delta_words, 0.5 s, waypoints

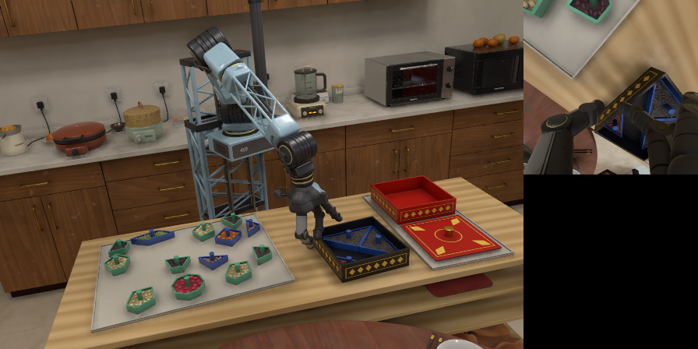R 92 680 1101, 12 99 -1, 54 -5 84, 20, tips 0 -23 176, 30 119 162, 0 21 178, -30 115 165. Base. Camera 782, -3 39 92, 100 9 0

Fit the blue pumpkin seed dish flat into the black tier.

R left 143 up 1 away 56 tipaway 3 cw 11 tipleft 3 open 1t500500500i500506495m500500500r500510492 B500500500
